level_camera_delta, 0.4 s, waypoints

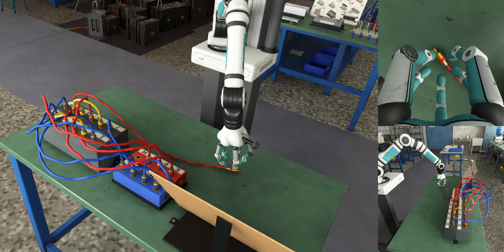R 203 744 873, 13 99 -3, -96 13 25, 41, tips 0 -29 146, 27 -9 147, 17 23 147, -17 23 147, -27 -9 147. Base. Camera 798, 4 57 82, 100 -6 0

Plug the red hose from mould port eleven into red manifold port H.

R500533503500499500501t500499500i499500500m500500500r500500500l500500500 B500500500
